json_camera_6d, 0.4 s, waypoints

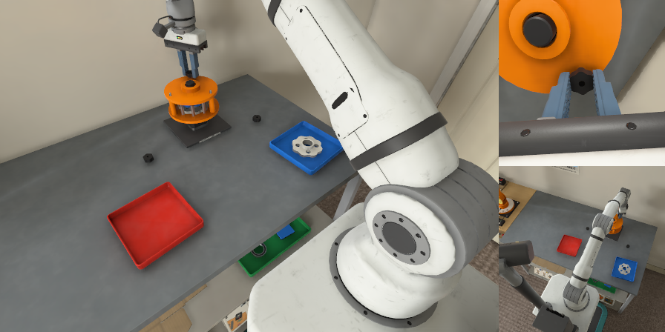R -176 -282 813, 0 70 72, -92 -29 28, 23. Base. Camera 541, 0 -70 -72
{"arm": {"position": [-0.176, -0.282, 0.813], "rotation": [-0.400, 0.654, -0.641, -0.916, -0.289, 0.277], "gripper": 0.023}, "base": [0.000, 0.000, 0.000]}

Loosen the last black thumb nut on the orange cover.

{"arm": {"position": [-0.176, -0.282, 0.813], "rotation": [0.313, 0.680, -0.663, -0.950, 0.223, -0.220], "gripper": 0.038}, "base": [0.000, 0.000, 0.000]}
